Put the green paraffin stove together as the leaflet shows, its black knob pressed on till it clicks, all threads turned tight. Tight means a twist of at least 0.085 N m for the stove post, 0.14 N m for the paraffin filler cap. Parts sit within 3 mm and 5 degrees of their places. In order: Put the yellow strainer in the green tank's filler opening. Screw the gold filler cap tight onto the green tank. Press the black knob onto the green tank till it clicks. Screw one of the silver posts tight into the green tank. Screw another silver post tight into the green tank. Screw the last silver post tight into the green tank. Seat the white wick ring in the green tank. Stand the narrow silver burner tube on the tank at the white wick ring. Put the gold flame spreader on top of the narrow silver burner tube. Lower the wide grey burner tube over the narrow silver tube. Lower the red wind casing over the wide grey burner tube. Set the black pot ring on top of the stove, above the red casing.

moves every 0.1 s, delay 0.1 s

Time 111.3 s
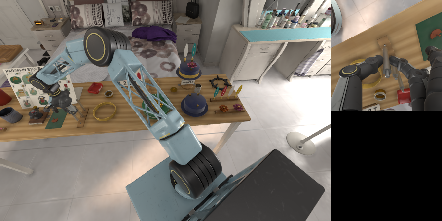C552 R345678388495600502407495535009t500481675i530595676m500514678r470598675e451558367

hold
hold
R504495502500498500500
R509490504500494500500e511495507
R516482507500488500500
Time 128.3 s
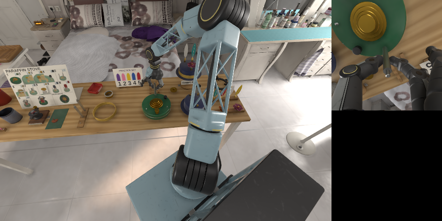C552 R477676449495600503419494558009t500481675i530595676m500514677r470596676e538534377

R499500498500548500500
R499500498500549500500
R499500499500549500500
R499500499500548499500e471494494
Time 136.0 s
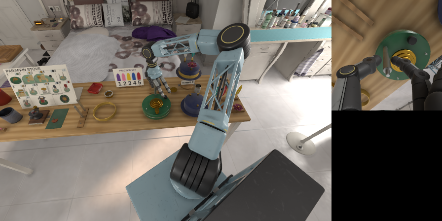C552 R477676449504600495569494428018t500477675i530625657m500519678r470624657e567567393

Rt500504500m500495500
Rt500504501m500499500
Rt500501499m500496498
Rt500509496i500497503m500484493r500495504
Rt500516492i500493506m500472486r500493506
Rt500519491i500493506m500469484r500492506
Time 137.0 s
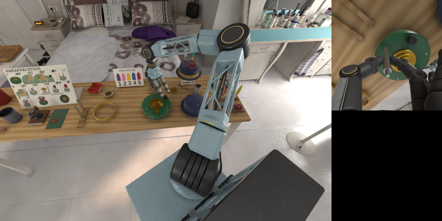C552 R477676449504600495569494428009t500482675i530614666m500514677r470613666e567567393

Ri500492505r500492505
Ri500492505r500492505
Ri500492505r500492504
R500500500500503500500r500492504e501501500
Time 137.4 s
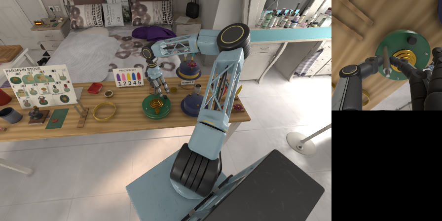C552 R477676449504600495569494428009t500482675i530605672m500514677r470603672e567567393

R500500500500512500500i500496502r500493504e499499500
R500500500500524500500
R500500500500536500500e495489496
R500500499500544500500i500499500
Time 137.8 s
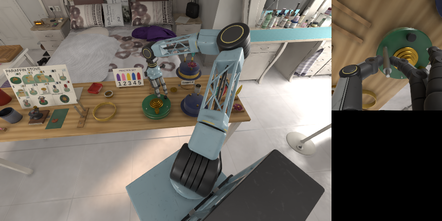C552 R477676449503600495550494414009t500482675i530599675m500514677r470596676e565565393

R500500500500546500500e493485494
R500500500500547500500i500498501r500499500
R500500499500547500500i500497501
R500500499499547500500e491483492
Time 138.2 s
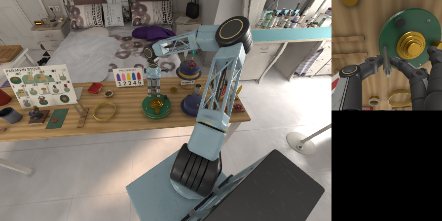C552 R477676449499600494485494401009t500482675i530598675m500514677r470594677e562557389

R500500499499547500500
R501500499500547500500e490482491
R500500499500547500500
R500500499500547500500
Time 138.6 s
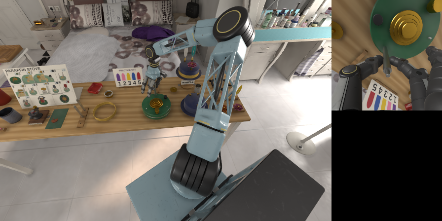C552 R477676449496600496426494433009t500481675i530595676m500514677r470594676e558549386

R500500499500547500500
R500500499500547500500e481480490
R500501499499546500500
R500501499499546500500
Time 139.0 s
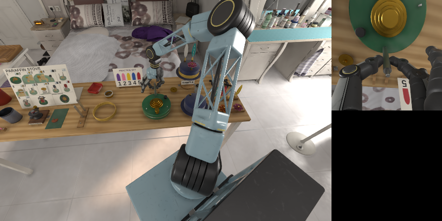C552 R477676449494600500400494495009t500482675i530595676m500514677r470594676e549541382

R500500498500547500500
R500501498500547500500e474483489
R500501499500547500500
R500501499500547500500
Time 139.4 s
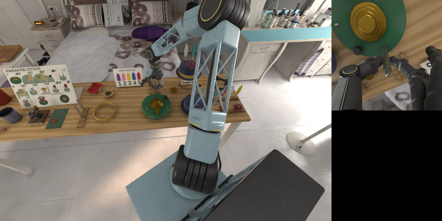C552 R477676449495600504419494559009t500482675i530595676m500514677r470594676e538534377

R499501499500547500500e471488492
R499501499500547500500
R500501499500548500500
R499501499500548500500
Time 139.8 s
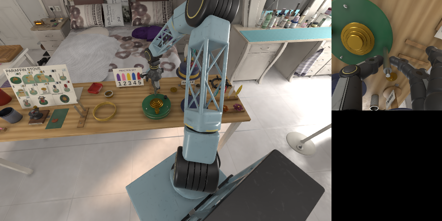C552 R477676449498600506475494597009t500482675i530595676m500514677r470594676e525529373

R499501499499549500500e472496495
R499501500499549500500
R499501500500549499500
R499501499500550499500e473499496
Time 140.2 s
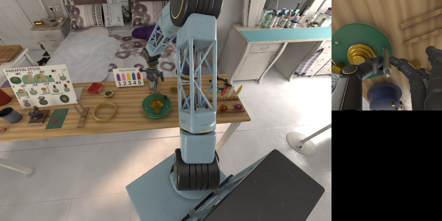C552 R477676449502600505544494590009t500482675i530595676m500514677r470594676e514527370

R500501500500551500500
R500502500500551500500
R500502500500551500500
R500502500499551499500e478504499
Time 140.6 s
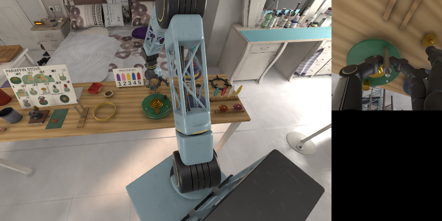C552 R477676449505600502593494537009t500482675i530595676m500514677r470594676e504527369

R501502501499552500500
R501502501500550500500
R501502500500547499500
R501502500500542499500e485504500
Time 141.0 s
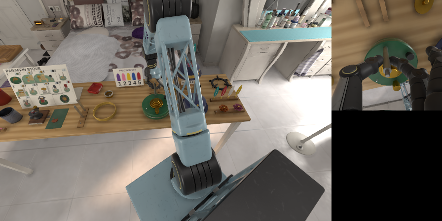C552 R477676449505600498594494465009t500482675i530595676m500514677r470594676e496529368

R501502500500539500500
R501502500500535500500
R501502500499531500500
R500502500499521500500
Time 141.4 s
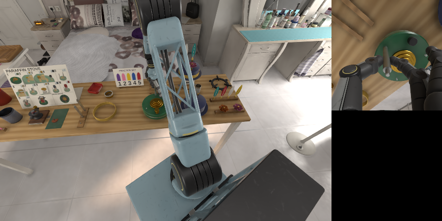C552 R477676449504600496562494422009t500482675i530595676m500514677r470594676e491530367

hold
R501501500
hold
Rt500516493i500499500m500474487
R502501500t500507497m500488495
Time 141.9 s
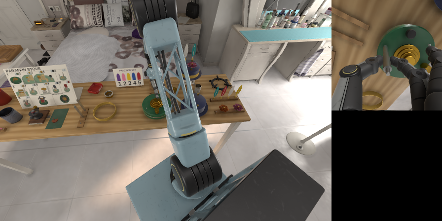C552 R477676449503600495551494414011t500481675i530595676m500515678r470594676e490530367

R502500500t500499500i500501500m500499500
Ri500501500m500501500
R501500500
Rt500499500m500501500
R500500500t500499500m500501500
Rt500494500i500505497m500506500r500506497
Rt500490500i500516491m500511499r500516491
Rt500491500i500517490m500509500r500517491
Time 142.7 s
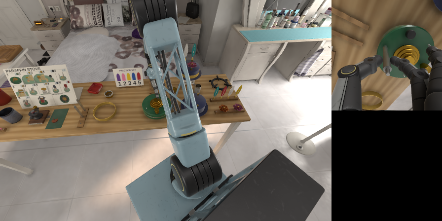C552 R477676449503600494552494415022t500476675i530600673m500521678r470600674e490530367

Rt500496500i500516490m500505500r500516490
Rt500499501i500514490m500503501r500514490
R500495500t500496501i500511492m500505501r500513490
R500487500i500509493r500509493
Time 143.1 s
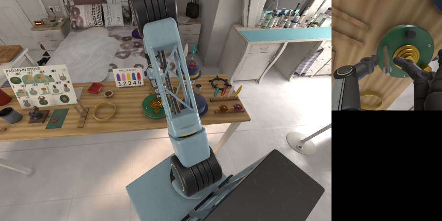C552 R477675449503600494552494415033t500471676i530620661m500527678r470619661e490530367

R500470500r500506496
R500454499m500502500
R496451498502497501500e511478476
R491460496503493502500
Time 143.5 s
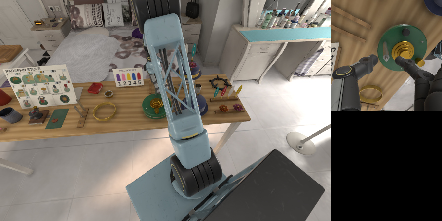C552 R476659449502600496553495415040t500468676i530624657m500530678r470624658e493523359

R482477493507485502500r500501499
R472491489511477503500r500502498
R460498485516468504500
R453500482519462504500
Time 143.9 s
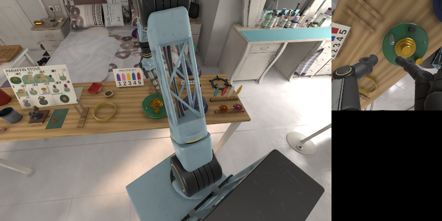C552 R465654445497599511576509436040t500467676i530624657m500531678r470623659e496516349

R449500480521459502500
R447500480523458501500
R446500480521458499500
R446500480519459496500
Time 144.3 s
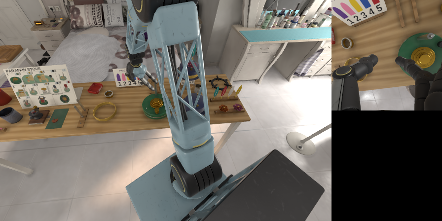C552 R443653437482592534598521496040t500467676i530624657m500531678r470623659e498510340

R445501481516460492500
R444501481513460490500e492504503
R445500483510460489500
R447500484509461488500
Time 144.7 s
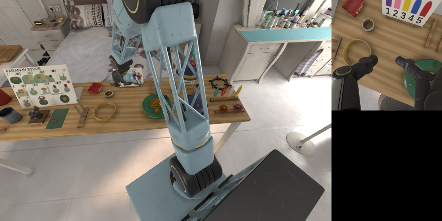C552 R421653429472588538584504553040t500467676i530624657m500531678r470623659e494511340

R446500483510461488500
R444501481511461488500
R446501482511461488500
R447500483511461488500
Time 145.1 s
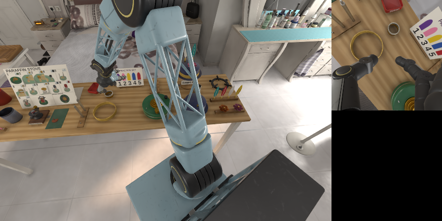C552 R401654422468588535547483586040t500467676i530624657m500531678r470623659e490514342

R446500483511461488500
R445500482510461488500e490518524
R445500483508460487500e490524532
R446500485505460484500e486530536
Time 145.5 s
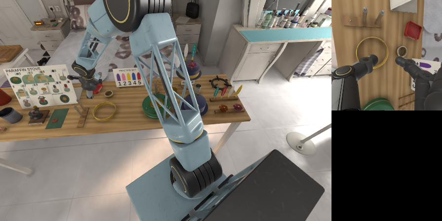C552 R375654413467590528482464592040t500467676i530624657m500531678r470623659e482523353

R449502486502462483500e480537539
R453506487499464483500
R458510489497466483500
R461515490496468484500e454546516
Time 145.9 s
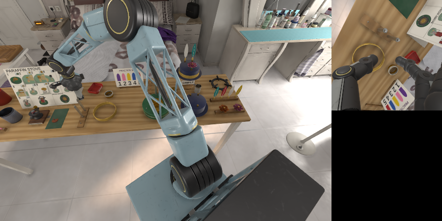C552 R356656407479597514430476567040t500467676i530624657m500531678r470623659e471540368

R464520490495471486500e448543502
R471520491496476489500e456539500
R481518494497483492500
R491512497498491496500
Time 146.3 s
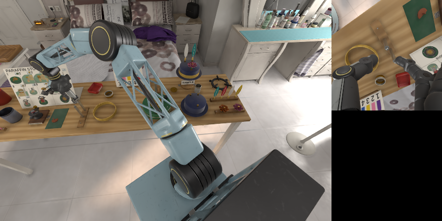C552 R344664403494600503408494539040t500467676i530624657m500531678r470623659e454557369

R496507499499496499500
R499502500
hold
hold
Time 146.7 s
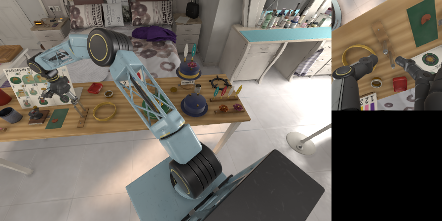C552 R343666403495600501407495536040t500467676i530624657m500531678r470623659e452560370

R500501500
R500506500
R500512500
R501522501501500500500
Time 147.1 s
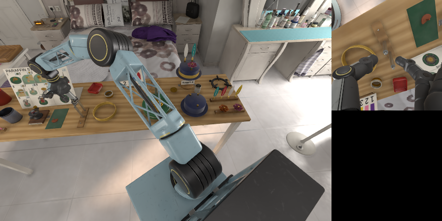C552 R343668403495600501407495536040t500467676i530624657m500531678r470623659e451560370

R501530502
R501535501
R501535500
R500530499
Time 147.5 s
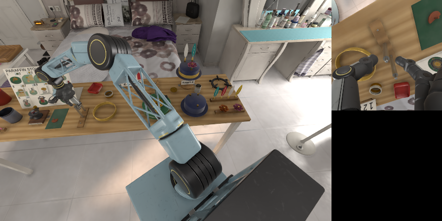C552 R343682403495600502407495536040t500467676i530624657m500531678r470623659e449566371

R500523499
R500514500
R501508500
R500503500
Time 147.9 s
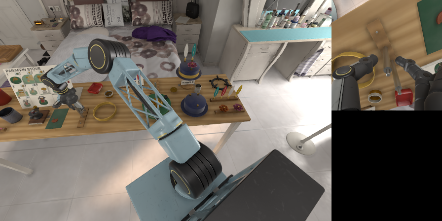C552 R343689403495600502407495536040t500467676i530624657m500531678r470623659e447569372

hold
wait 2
R500500501t500504500m500496500r500502498
R500500502t500506500m500494500
hold
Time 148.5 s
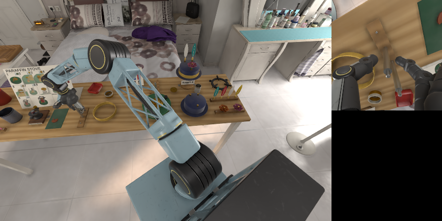C552 R343689403495600502407494536037t500469676i530624657m500529678r470622659e447570372

Rt500506500m500494500
Rt500506500m500494500
Rt500506500m500494500
Rt500506500m500494500
